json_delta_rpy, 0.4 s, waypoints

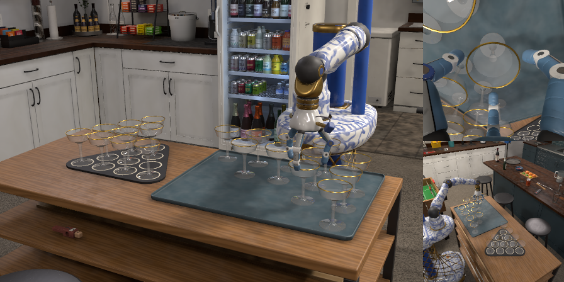R 605 160 130, 1 -1 -100, 49 -87 2, 93, tips 0 -55 146, 47 27 147, -47 27 146. Base. Camera 1927 588 633, -84 -46 -31, -47 88 -2

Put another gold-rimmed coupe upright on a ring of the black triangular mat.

{"arm": {"position": {"x": -0.5, "y": -0.1, "z": -14.7}, "rotation": {"roll": 0.0, "pitch": 0.1, "yaw": 0.3}, "grip": 0.68, "thumb": {"thumb_x": 0.0, "thumb_y": -1.3, "thumb_z": 0.0}, "index": {"index_x": 0.9, "index_y": 0.4, "index_z": 0.0}, "middle": {"middle_x": -1.6, "middle_y": 0.4, "middle_z": 0.0}}, "base": {"forward": 0.0, "left": 0.1, "turn_left": 0.0}}
